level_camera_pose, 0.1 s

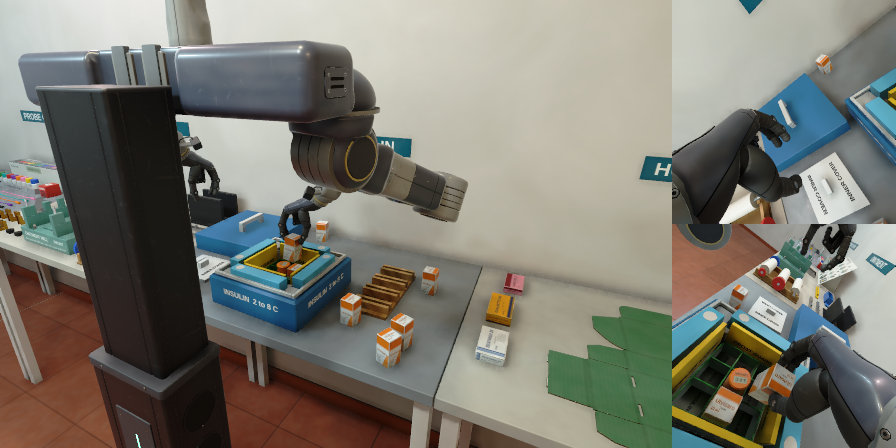R -121 437 1015, -13 99 -2, -86 -11 49, 33, tips 15 22 124, 24 71 125, 6 71 125, -10 43 56, -22 42 51. L -392 337 1116, 0 100 0, -47 0 -88, 48, tips 15 -15 124, 23 -78 125, 6 -78 125, -10 -40 66, -21 -39 60. Base. Camera 589, 0 36 93, 100 0 0
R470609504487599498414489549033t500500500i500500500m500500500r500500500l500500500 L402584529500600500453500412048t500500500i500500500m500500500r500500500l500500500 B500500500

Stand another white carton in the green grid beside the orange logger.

R470614504482598496414487550019t501510498i499495499m500495499 Lt500501500m501500500l501500500
